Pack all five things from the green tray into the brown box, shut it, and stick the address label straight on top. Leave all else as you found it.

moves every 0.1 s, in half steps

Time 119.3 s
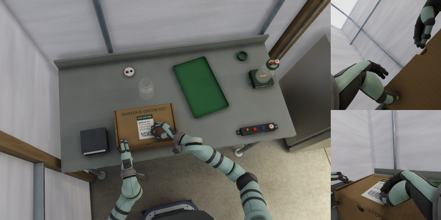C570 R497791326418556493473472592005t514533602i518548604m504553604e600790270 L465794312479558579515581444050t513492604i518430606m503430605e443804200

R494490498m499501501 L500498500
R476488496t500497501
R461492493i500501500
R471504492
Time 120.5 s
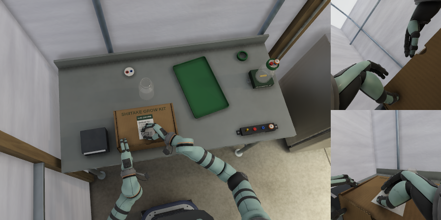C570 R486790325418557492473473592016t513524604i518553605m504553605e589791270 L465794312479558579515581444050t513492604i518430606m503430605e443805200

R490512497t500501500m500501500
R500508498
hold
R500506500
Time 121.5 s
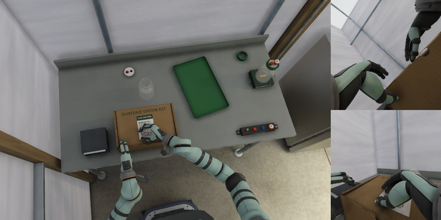C570 R484791325418556492473473592027t513520605i518559605m503559606e588792269 L465791309479558579515581444050t513492604i518430606m503430605e442804199

R520456503t498477499i500514500m499518500 L483434461
R544440505t500489500m501510500 L470416468e464482503
R571444511t501498500m501504500 L470420478e463480513
R589452518t501503500 L477436484e473486514
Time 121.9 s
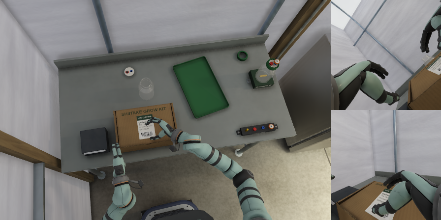C570 R496780327418557493473473592053t512505604i518570605m503572606e596788273 L459775302479558579515581444050t513492604i518430606m503430605e436801198

R596458521t501503500 L487464491
R596462519
R581466516
R559474512t500501500 L502496498
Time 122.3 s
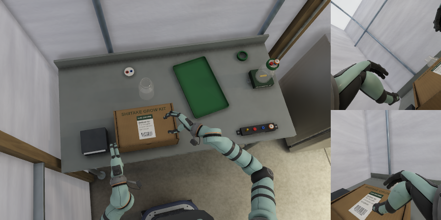C570 R515772332418556492473473592051t513507604i518571605m503571606e613780274 L458773302479558579515581444050t513492604i518430606m503430605e434801199

R530484506
hold
R500498498
R500498498
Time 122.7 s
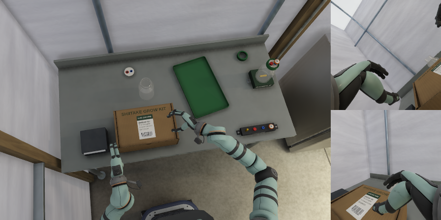C570 R517771332418557492473473592051t513508604i518571605m503571606e617778274 L458773302479558579515581444050t513492604i518430606m503430605e434801199

hold
hold
hold
hold
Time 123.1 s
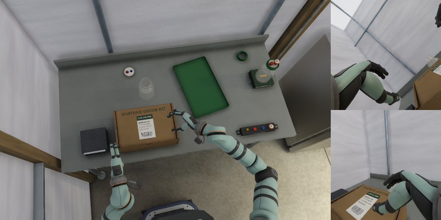C570 R517771332418557492473473592051t513508604i518571605m503571606e617778274 L458773302479558579515581444050t513492604i518430606m503430605e434801199

hold
hold
hold
hold
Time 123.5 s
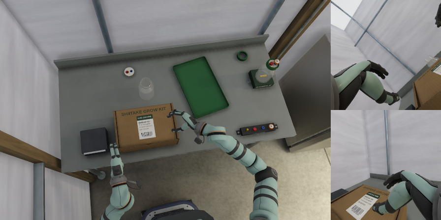C570 R517771332418557492473473592051t513508604i518571605m503571606e617778274 L458773302479558579515581444050t513492604i518430606m503430605e434801199

done
